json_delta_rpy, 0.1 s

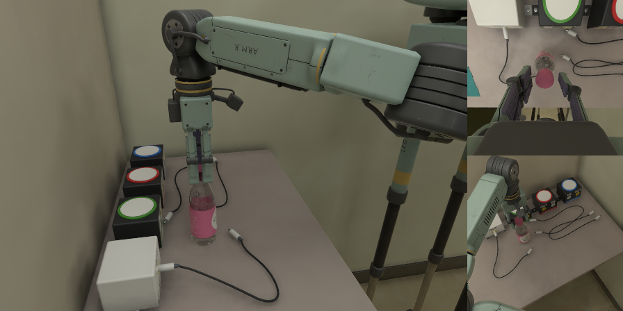R 714 -33 178, 0 0 -100, -10 -100 0, 50. Base. Camera 792 509 464, -24 -87 -43, -96 27 -1

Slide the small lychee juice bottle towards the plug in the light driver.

{}
